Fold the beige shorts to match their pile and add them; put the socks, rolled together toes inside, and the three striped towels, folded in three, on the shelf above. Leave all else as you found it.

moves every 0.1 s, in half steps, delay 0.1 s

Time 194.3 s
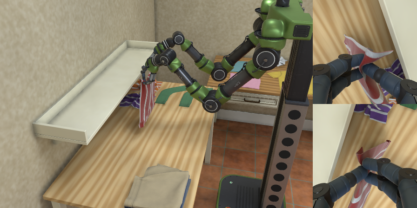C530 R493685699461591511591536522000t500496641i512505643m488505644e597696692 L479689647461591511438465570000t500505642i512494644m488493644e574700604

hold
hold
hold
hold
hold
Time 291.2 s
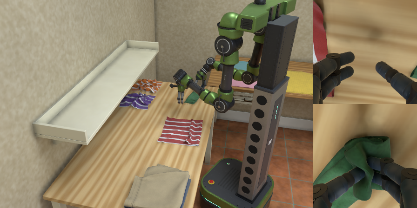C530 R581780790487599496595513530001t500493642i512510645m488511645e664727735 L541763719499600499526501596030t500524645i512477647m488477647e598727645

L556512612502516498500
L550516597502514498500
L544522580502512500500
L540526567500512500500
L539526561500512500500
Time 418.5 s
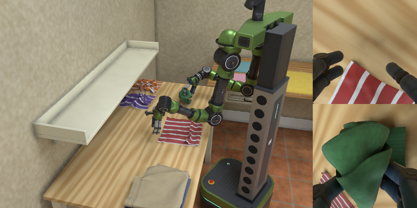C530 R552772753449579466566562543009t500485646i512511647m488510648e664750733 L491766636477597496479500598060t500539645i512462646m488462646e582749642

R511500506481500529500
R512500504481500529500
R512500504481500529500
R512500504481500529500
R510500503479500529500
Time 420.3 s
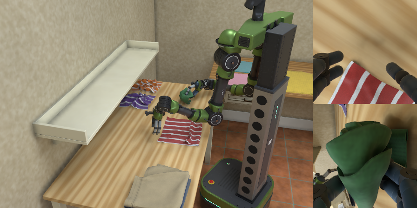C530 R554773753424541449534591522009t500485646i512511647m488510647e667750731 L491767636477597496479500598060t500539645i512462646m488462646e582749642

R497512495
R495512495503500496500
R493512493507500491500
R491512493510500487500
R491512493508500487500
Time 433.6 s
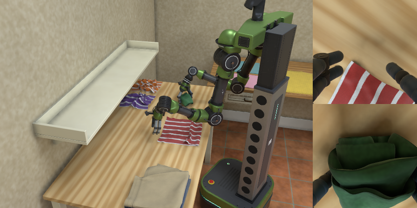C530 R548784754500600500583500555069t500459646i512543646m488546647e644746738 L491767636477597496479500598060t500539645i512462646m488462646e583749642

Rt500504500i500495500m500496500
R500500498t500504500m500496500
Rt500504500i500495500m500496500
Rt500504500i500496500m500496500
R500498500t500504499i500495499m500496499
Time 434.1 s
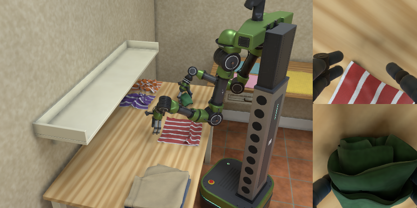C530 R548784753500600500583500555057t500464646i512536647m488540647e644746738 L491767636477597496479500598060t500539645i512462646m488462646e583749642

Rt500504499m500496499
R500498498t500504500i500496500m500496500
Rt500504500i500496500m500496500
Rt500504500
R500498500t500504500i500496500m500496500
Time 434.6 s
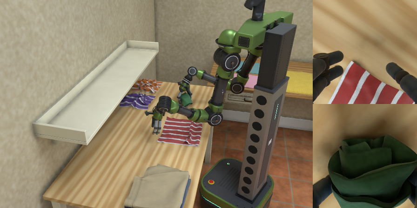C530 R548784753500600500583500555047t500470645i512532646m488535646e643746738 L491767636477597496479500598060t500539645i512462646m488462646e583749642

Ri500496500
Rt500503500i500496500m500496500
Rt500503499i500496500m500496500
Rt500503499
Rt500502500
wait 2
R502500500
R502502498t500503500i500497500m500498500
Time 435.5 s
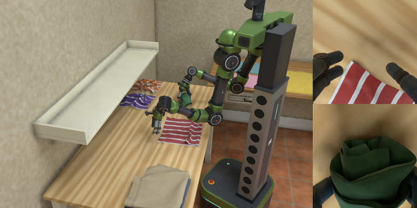C530 R547784753500600500583500555037t500474645i512527646m488530646e643746738 L491767636477597496479500598060t500539645i512462646m488462646e583749642

Rm500497500
Rt500504499i500496499
R504492501i500496499m500497499
R504484501t500503499
R502474500m500498500
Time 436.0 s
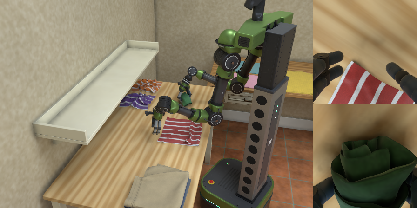C530 R548783753500600500583500555031t500477644i512524646m488526646e643746738 L491767636477597496479500598060t500539645i512462646m488462646e583749642

R502466500i500498500
R502458500t500501500i500499500
R502452500
R502464500t500500501
R502480500m500501500
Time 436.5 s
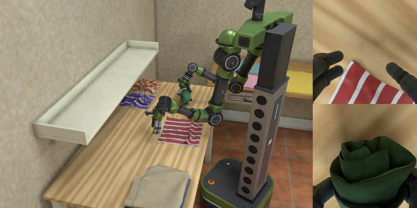C530 R547775753499600500583500555030t500478645i512523646m488526646e642745738 L491767636477597496479500598060t500539645i512462646m488462646e583749642

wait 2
Ri500499501
hold
Ri500499500
Rm500499500
hold
Ri500498500m500498500
R502490500t500504499i500496500m500497500
R504478501500502498500i500496499
R502468500t500505499i500496499m500497500
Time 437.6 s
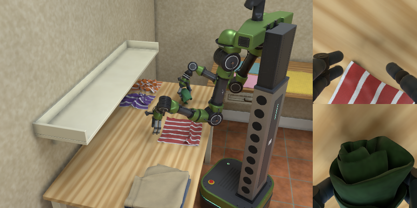C530 R547774753500600500583500555030t500477645i512523647m488526646e641745738 L491767636477597496479500598060t500539645i512462646m488462646e583749642

R502462500m500497499
R502472500
Rm500498500
R504494501t500501500
Ri500499500m500500501
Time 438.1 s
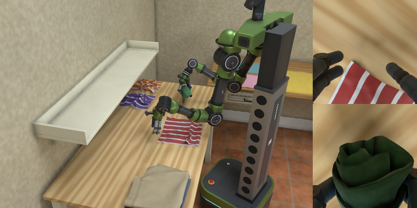C530 R548768753501600500584499555024t500481645i512521646m488523646e639744739 L491767636477597496479500598060t500539645i512462646m488462646e583749642

Rt500500501
hold
R502498500t500501500
R502492500i500498500e498492502 L502490500e500492500
R502480500e498480502 L502478500e500480500
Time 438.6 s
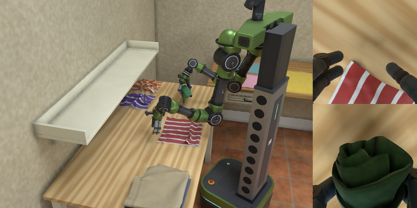C530 R548767753501600500584499555025t500480646i512521646m488523647e639744739 L491767636477597496479500598060t500539645i512462646m488462646e583748642

R502464500e500464500 L502462500e500464500
R502448500e498454502 L502448500e498454500
R502436500e496448501 L502436500e494448499
R504436501e496448501 L504436501e494448499
R504442501e498448502 L504442501e498450500
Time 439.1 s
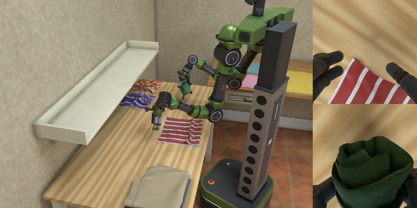C530 R547757753500600500584500555025t500480646i512521647m488523647e638734739 L491756636477597496479500598060t500539645i512462646m488462646e582739642

R504448501e500450500 L504448501e500450500
R502450500e500450500 L502450500e500450500
R502450500e500450500 L502450498e500450500
R502452498e500450500 L502450498e500450500
R502450498e500450500 L504448501e500450500
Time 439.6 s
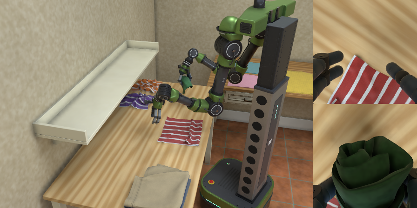C530 R548747753501600500584499555025t500480646i512521647m488523647e638725739 L491746636477597496479500598060t500539645i512462646m488462646e582730642

R502450500e500450500 L504450501e500450500
R504450501e500450502 L504448501e500450500
R504452501e500450500 L502450500e500450500
R504460501e504452501 L502458500e504450501
R502472500e504462501 L502472500e504462501
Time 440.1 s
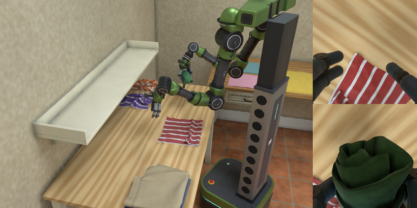C530 R548736753501600500584499555025t500480646i512521647m488523647e638714739 L491735636477597496479500598060t500539645i512462646m488462646e582718642

hold
hold
hold
hold
hold
hold
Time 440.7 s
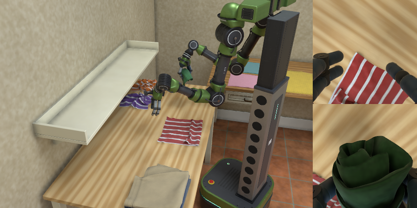C530 R547733753501600500584499555025t500480646i512521647m488523647e639709739 L491732636477597496479500598060t500539645i512462646m488462646e583714642

R505482509 L511498520500502500500
R507468519500502502500 L518498541502506500500
R508456528500504502500 L523498558502508500500
R508456528500506500500 L525498562502508500500
R508454528500506500500 L525498562502508500500
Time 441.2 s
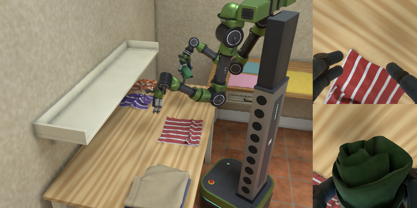C530 R548728756500600500585500553025t500480646i512521647m488523647e637709740 L493732643477597497483499598060t500539645i512462646m488462646e585714643

R506456527500506500500 L525498561502508500500
R506456527500506500500 L525498561502508500500
R506456527 L525498561502508498500
R508454528500504500500 L523498560502508498500
R508456528500506500500 L523500560502508498500
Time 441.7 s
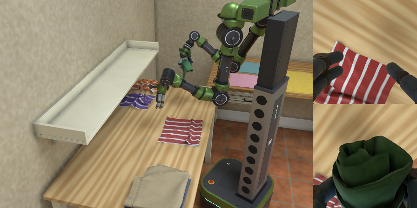C530 R549717763500600500587500550025t500480646i512521647m488523647e633706744 L499732659478598500489498599060t500539645i512462646m488462646e591715646

R508454528500506500500 L523498560502508500500
R508454528500506500500 L523498562502508500500
R506456525500504500500 L525498561502508500500
R506456527500506500500 L525500561502508500500
R506456527 L525500561502508500500
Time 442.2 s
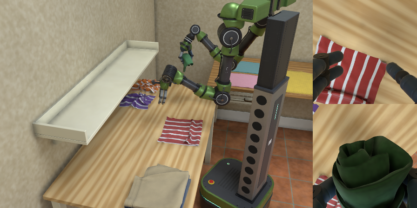C530 R550708768500600500589500546025t500480646i512521647m488523647e629704747 L503732671478598501495497600060t500539645i512462646m488462646e594715646

R508454528500506500500 L523498560504508501500
R508456528 L523498560504508501500
R508456528500506500500 L523498560502508498500
R506456525500506500500 L523498560502508498500
R506454525 L523498560502508498500
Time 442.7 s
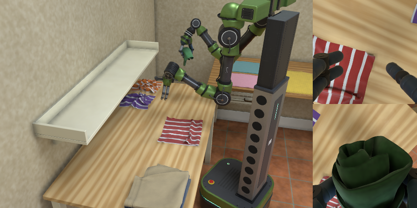C530 R551699775500600500591500542025t500480646i512520647m488523647e625701752 L508732685479598504501496600060t500539645i512462646m488462646e596715646

R506454527500506500500 L523500560502508500500
R508454528 L523500560502508500500
R508456528500506500500 L525500561502508500500
R508456526 L525498561504508501500
R506456525500506500500 L523498560504508501500
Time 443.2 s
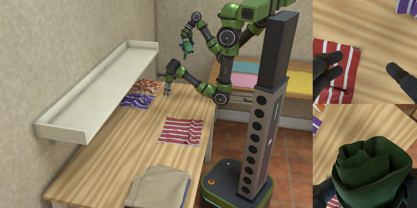C530 R552689781500600500592500539025t500480646i512520647m488523647e620696758 L512732699479598506507495600060t500539645i512462646m488462646e595715647

R507458523 L522498556502508498500
R505470517500504500500 L514498539
hold
hold
hold
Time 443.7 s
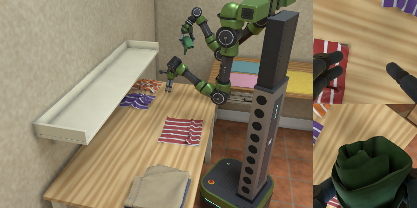C530 R552682785500600499593500536025t500480646i512520647m488523647e617692762 L515732708480598508511494599060t500539645i512462646m488462646e594715648

hold
hold
L502500500
hold
B500499502
B501498504
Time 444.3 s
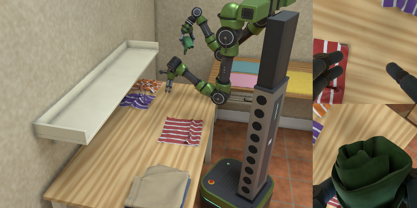C530 R552682785500600500593500536025t500480646i512520647m488523647e617692762 L515732708480598508511494599060t500539645i512462646m488462646e594715648

B502497507
B503497509
B503496511
B503495513
B504494514
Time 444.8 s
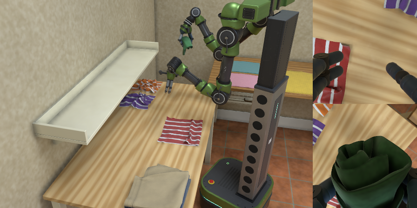C530 R550682784500600500592500539025t500480646i512520647m488523647e615692763 L515732706480598508508494599060t500539645i512462646m488462646e595715648

B505493515
B504493516
B504493517
B505494517
B505494516
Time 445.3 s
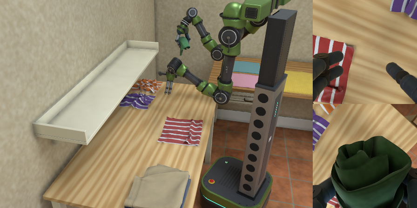C530 R543682782500600500590500545025t500480646i512520647m488523647e609692765 L514732702479598506502494600060t500539645i512462646m488462646e597715650

B504494515
L502498498 B503494514
B503495512
B503496510
B502497508
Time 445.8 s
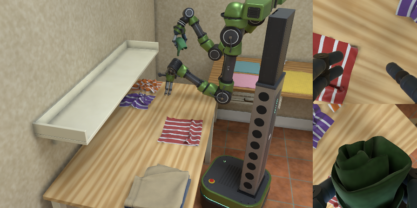C530 R538682780500600500587500549025t500480646i512520647m488523647e605692767 L513732698479598505496494600060t500539645i512462646m488462646e599715650

B501497506
B501498504
hold
B501500502
B501499504
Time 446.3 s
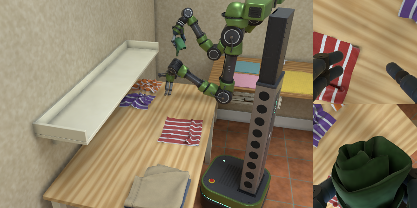C530 R537682779500600500586500551025t500480646i512520647m488523647e604692767 L513732697479598505495494600060t500539645i512462646m488462646e599715651

B502497507
B502496509
B503495511
B504495513
B504494514
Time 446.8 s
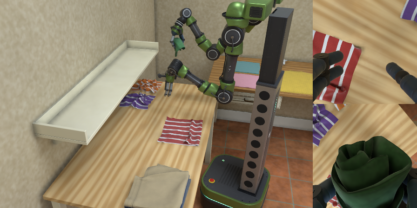C530 R534682778500600500585500553025t500480646i512520647m488523647e601692768 L512732695479598504492494599060t500539645i512462646m488462646e600715651

B504494515
B504493516
B504493517
B504493517
B505494516
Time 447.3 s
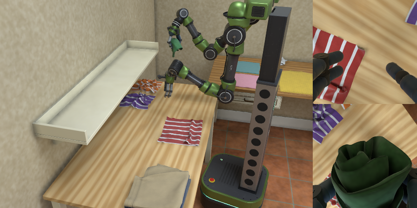C530 R528682775500600500581500558025t500480646i512520647m488523647e597692769 L512732691479598503486494599060t500539645i512462646m488462646e602715653

B505494516
B504494515
B503495513
B503496511
B502496509
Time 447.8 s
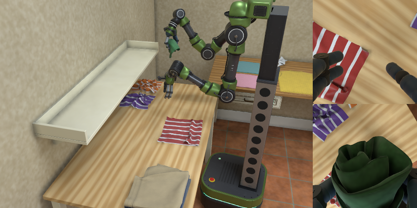C530 R523682772500600499578500563025t500480646i512520647m488523647e592692770 L511732688479598502480494598060t500539645i512462646m488462646e604715654

B502497507
B501498504
B501499502
B501499502
B501498504
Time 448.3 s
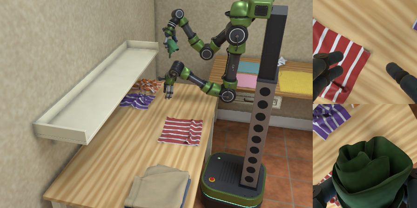C530 R521682771500600500577500564025t500480646i512520647m488523647e590692770 L511732686479598501478494597060t500539645i512462646m488462646e605715655

B502497508
B503496511
B503495513
B504494514
B504494515
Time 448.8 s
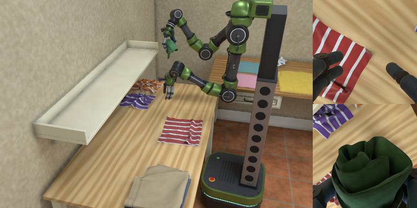C530 R519682769500600500574500567025t500480646i512520647m488523647e587692770 L511732684479598501475494597060t500539645i512462646m488462646e606715655

B504494516
B504494515
B504494513
B503496510
B502497508
